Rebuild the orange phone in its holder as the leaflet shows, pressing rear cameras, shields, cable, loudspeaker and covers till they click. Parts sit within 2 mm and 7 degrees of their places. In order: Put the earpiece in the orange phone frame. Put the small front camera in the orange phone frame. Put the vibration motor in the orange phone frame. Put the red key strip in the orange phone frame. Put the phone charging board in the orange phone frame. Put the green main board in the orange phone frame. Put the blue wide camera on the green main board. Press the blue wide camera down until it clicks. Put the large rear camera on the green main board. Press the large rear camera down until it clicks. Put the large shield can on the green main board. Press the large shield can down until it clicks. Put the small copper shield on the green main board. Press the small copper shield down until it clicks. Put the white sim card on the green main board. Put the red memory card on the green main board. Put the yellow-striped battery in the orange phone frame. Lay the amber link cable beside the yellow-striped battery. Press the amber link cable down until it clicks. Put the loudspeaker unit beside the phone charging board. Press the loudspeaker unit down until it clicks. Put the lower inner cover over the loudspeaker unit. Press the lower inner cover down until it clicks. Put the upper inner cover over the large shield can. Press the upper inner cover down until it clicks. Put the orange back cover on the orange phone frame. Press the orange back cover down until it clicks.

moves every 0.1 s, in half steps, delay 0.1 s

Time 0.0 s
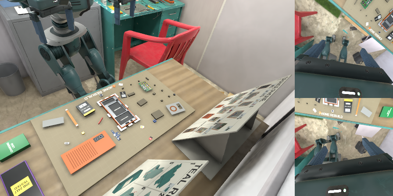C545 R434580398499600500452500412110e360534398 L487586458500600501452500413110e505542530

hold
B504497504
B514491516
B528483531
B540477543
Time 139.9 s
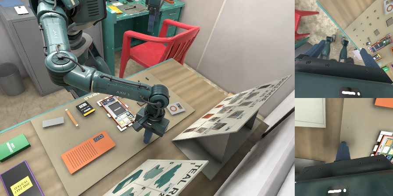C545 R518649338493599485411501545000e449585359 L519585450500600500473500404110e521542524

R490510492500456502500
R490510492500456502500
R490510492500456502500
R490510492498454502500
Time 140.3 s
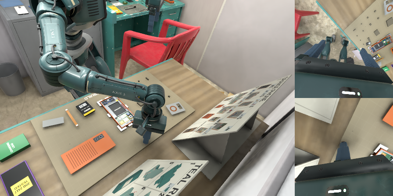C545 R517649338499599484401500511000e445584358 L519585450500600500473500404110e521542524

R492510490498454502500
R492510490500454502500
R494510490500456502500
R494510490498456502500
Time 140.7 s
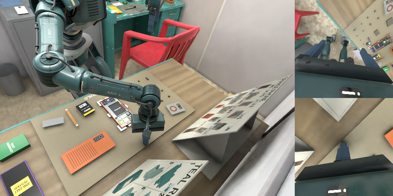C545 R517649337504599484402501482000e442584357 L519585450500600500473500404110e521542524

R494510490498456502500
R494510490500466502500
R494510492500478502500e494494498
hold
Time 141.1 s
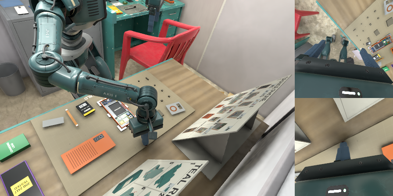C545 R517649336508599486410501456000e440584356 L519585450500600500473500404110e521542524

R496510494498496502500
hold
hold
R496510494498492500500
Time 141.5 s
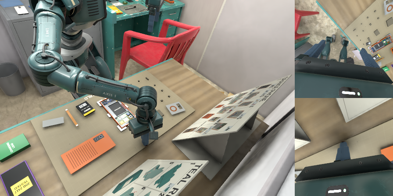C545 R517649336508599486412500453000e440583356 L519585450500600500473500404110e521542524

R496510494498484500500
R496510492500474502500
R496510490500466502500
R496510488498462502500
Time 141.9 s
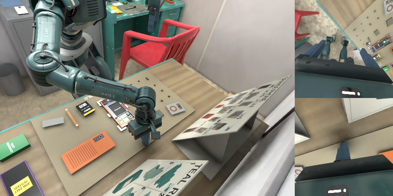C545 R517649336510599488419501441000e439583356 L519585450500600500473500404110e521542524

R498510488498464500500
R498510488498472500500
R498510490498482502500
hold
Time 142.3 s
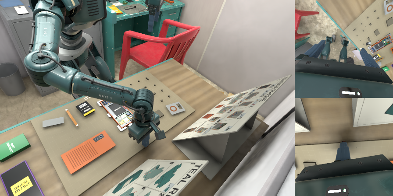C545 R517649335513599490435501424000e438583355 L519585450500600500473500404110e521542524

hold
R496504494500500500500
R496500496
R496498496
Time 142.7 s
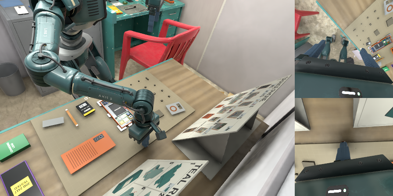C545 R517649334513599490436500423000e438583355 L519586450500600500473500404110e521542524

R498498500
hold
hold
R500490500
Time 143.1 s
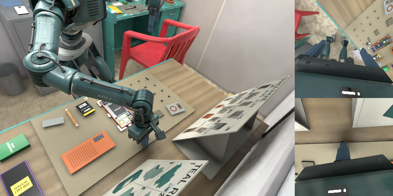C545 R517649334513599490436500423000e437583355 L519585450500600501473500404110e521542524

R500480498
R506480492506508506500
R510488486514518514520
R515502484517524517500
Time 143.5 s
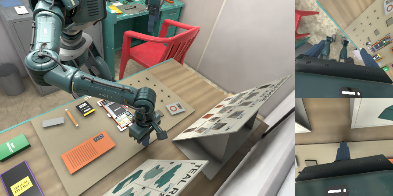C545 R517645333509599492433500426000e438582355 L519585450500600501473500404110e521542524

R513510484515522517500
R506514490510514510500
R502512496
R500508500
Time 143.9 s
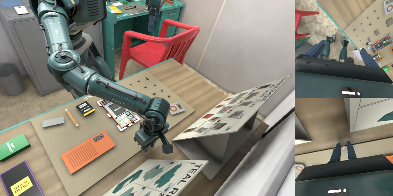C545 R519648330499600501424500435020e452584360 L519586450500600501473500404110e521542524

hold
R500502500500500500500
hold
R500500500
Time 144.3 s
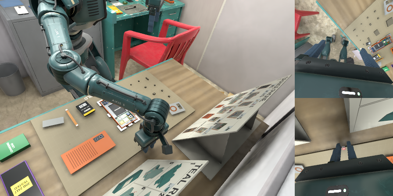C545 R519648330499600501424500435020e452584360 L519586450500600501473500404110e521542524

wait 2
R504500502
R508502502
R506504502
R502506500
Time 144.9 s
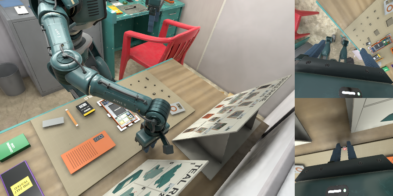C545 R520649331499600501424500435020e453584361 L519586450500600501473500404110e521542524

R500508500
R500508500
hold
hold
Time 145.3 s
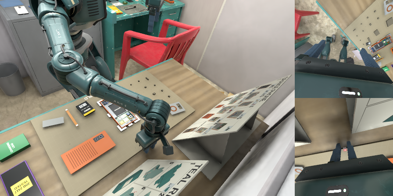C545 R520650331499600501424500435020e453584361 L519586450500600501473500404110e521542524

R498500502
hold
hold
hold
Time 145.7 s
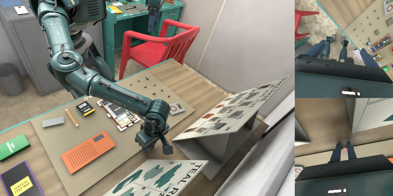C545 R520650331499600501424500435020e453584361 L519586450500600501473500404110e521542524

R500500500500500500489
hold
hold
hold
hold
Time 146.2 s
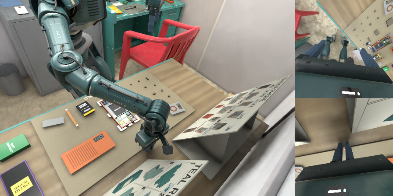C545 R520650331499600501424500435011e453585361 L519586450500600501473500404110e521542524

R498500500500500500497
hold
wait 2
R500486500
R500472502
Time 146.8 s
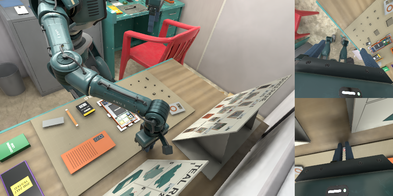C545 R520649331499600501424500435010e452584360 L519586450500600501473500404110e521542524

R494466508498500498500
R481472519496500496500e457482479
R463482539492500494500
R448492556490500492500
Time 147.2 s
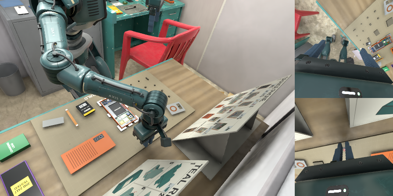C545 R517643334501600499424500435010e447582358 L519586450500600501473500404110e521542524

R436498572488500490500
R431498580488502488500
R427502582486502488500
R429504580486500490500
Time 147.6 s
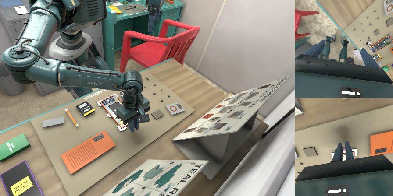C545 R504642349510599489424500436010e426579353 L519586450500600501473500404110e521542524

R446508562490500492500
R467512539494500496500
R485514518498500498500
R494512506
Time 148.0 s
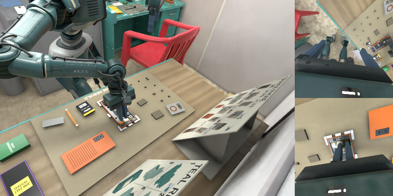C545 R494644360515597482424500435010e414576353 L519586450500600501473500404110e521542524

R498508502
hold
hold
hold
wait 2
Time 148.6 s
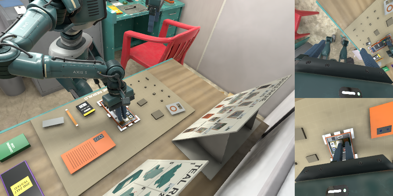C545 R494645361515597482424500435010e414576353 L519586450500600501473500404110e521542524

hold
R502502498498500500500
R504504498
R502506498
R500506500
R498506500
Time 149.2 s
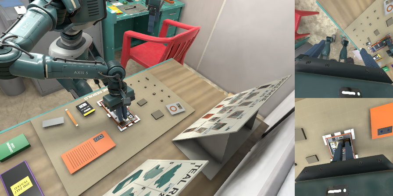C545 R494646360515597481424500435010e414576353 L519586450500600501473500404110e521542524

R498504502
hold
hold
hold
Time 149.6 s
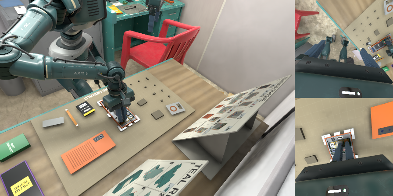C545 R494647361515597481424500435010e414576353 L519586450500600501473500404110e521542524

hold
hold
R500500500498500498500
R500500500496500496500
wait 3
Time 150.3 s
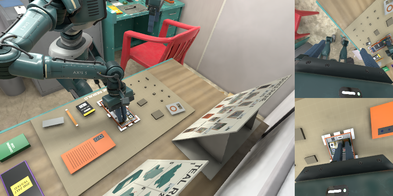C545 R494647361517596480424500435010e414576353 L519586450500600501473500404110e521542524

hold
hold
R500500500500500500504
hold
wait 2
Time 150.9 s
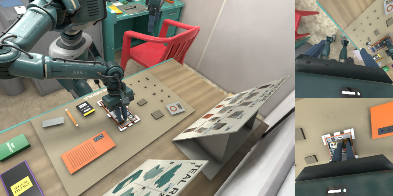C545 R494647361517596480424500435014e414576353 L519586450500600501473500404110e521542524

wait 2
R500490500
R500482500
R498480500498496500500
R490486502498490502540
R478490505498474504540
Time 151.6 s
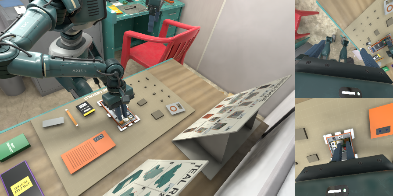C545 R494644361517596479424500435014e413575353 L519586450500600501473500404110e521542524

R464494511496456506540
R447498514494438508540
R437500518496426512539
R433500520496420514500
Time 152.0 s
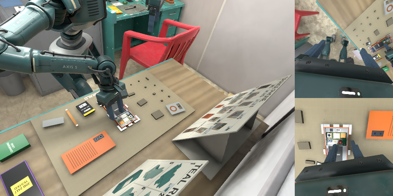C545 R486642363519596482447495415047e405571354 L519586450500600501473500404110e521542524

R431500522497416516500e441474518
R429500522499416518500e445478520
R431498520499416520500
R431500520501418522500
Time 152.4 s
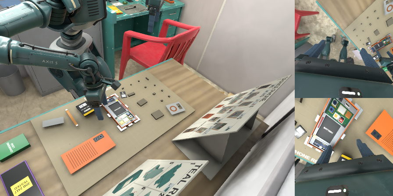C545 R472642367516598491505490401077e392565358 L519586450500600501473500404110e521542524

R433502520503422522500
R443502516503432520500
R456502513503446516500
R472506507502466510500
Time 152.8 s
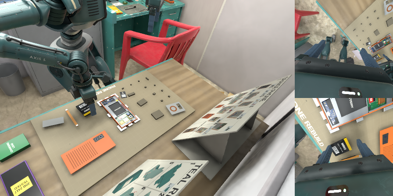C545 R457642371502600499562498422077e386560361 L519586450500600501473500404110e521542524

R486508504500484506500
R496510502500494502500
R500508500
hold
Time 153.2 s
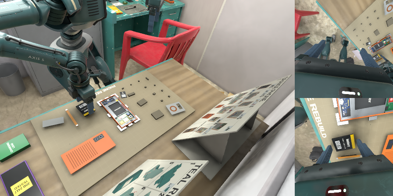C545 R454644372499600500571501430077e386560361 L519586450500600501473500404110e521542524

hold
hold
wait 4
R500504500
R500508500
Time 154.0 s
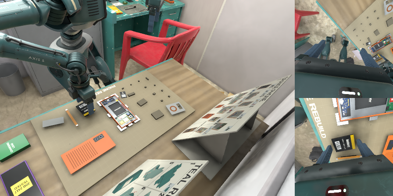C545 R454644372499600500571501430077e386560361 L519586450500600501473500404110e521542524

R498510500
R498508500
hold
hold
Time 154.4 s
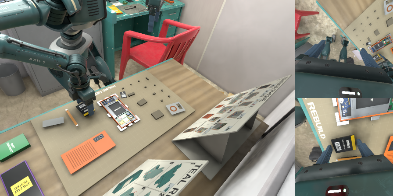C545 R454646372499600500571501430077e386560361 L519586450500600501473500404110e521542524

hold
R500500498500500500460
R500500498500500500460
R500500500500500500460
R500500500500500500460
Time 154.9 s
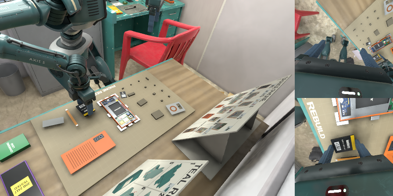C545 R454646372499600500571501430068e386560361 L519586450500600501473500404110e521542524

R500500500500500500490
R500500500500500500490
R500500500500500500490
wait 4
R500492500
R504484500
R518482503500502500500
R538484505
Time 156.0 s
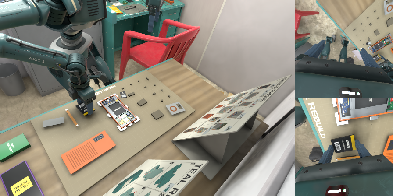C545 R454644372499600500571501430067e386560361 L519586450500600501473500404110e521542524

R570490506500506502500
R598494509500508500500
R614500512500508500500
R610502512500508500500
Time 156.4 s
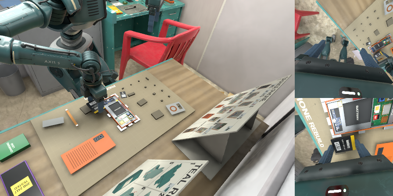C545 R471642373498600500568501426067e404571354 L519586450500600501473501404110e521542524

R584506511500506500500
R554508508500504498500
R524508503
R508506500
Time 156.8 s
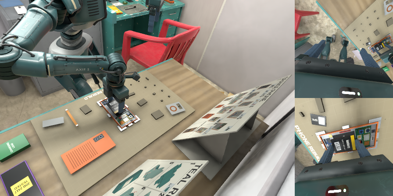C545 R486644375498600501565502424067e416577353 L520586450500600501473500404110e521542524

hold
hold
hold
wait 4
R498504498
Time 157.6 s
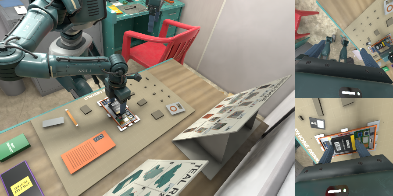C545 R487644375499600501565501424067e416577353 L519586450500600501473500404110e521542524

R498508498
R500510500
R500508502
R500506500
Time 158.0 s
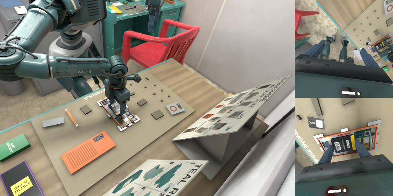C545 R487646375499600501565501424067e416577353 L519586450500600501473500404110e521542524

R500504500
hold
R500502500
hold
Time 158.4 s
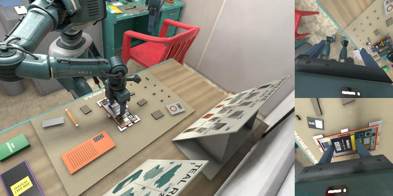C545 R487647375499600501565501424067e417578353 L519586450500600501473500404110e521542524

hold
hold
R500500500500500500510
R500500500500500500504
hold
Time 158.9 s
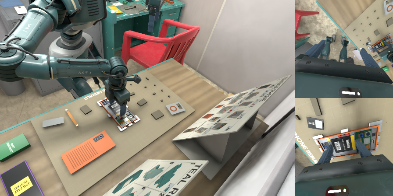C545 R487647375499600501565501424075e417578353 L519586450500600501473500404110e521542524

hold
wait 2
R500490500
R498482500
R488480496
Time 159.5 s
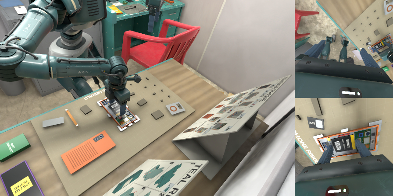C545 R487646375499600501565501424071e416578353 L519586450500600501473500404110e521542524

R470484489500500500539
R437490478
R405496467
R387498462e387446526
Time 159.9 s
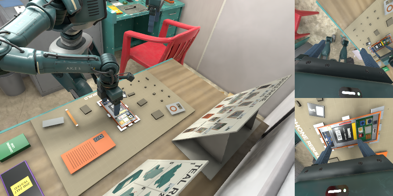C545 R477643372499600500565501424087e409573353 L520586450500600501473500404110e521542524

R381498460e385442542
R385500460500500500500
R393504462
R423508473
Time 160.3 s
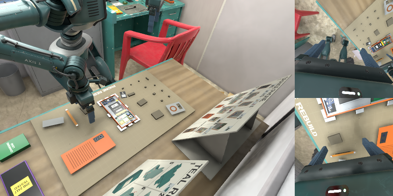C545 R453642363499600500565501424110e385561361 L519586450500600501473500404110e521543524

R452512484
R480512493
R496510496
R500506500
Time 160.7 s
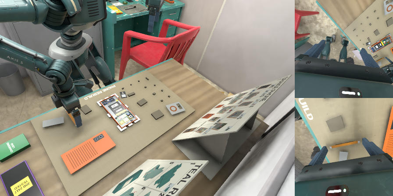C545 R444645360499600500565501424110e378555367 L519586450500600501473500404110e521542524

hold
hold
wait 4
R500506500
R500510498
